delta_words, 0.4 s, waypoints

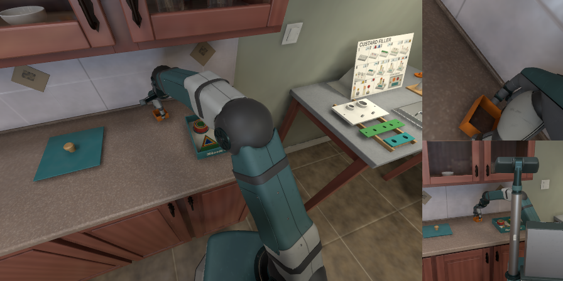R -225 485 576, -1 100 0, -57 0 82, 32, tips 15 14 125, 15 79 125, 6 43 72. Base. Head 6 50. Camera 1426, 0 76 65, 100 0 0

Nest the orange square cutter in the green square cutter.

R right 12 up 46 near 3 tipaway 0 close 4t500503500i500499500m500500499 B500500500
